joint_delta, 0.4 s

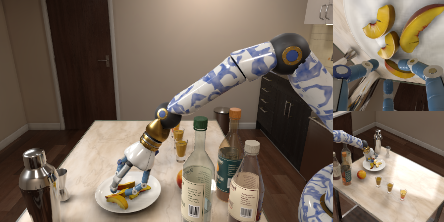R joints 56 37 2 90 29 23 -156, 478 -493 1008, 48 -31 -82, 27 94 -19, 38, tips 0 -27 146, 23 14 146, -23 13 146. Torso joints 575. Camera 800 27 1444, -66 -67 -33, -71 70 -1

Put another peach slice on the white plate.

R520453501531493524495501t500500500i500500500m500500500
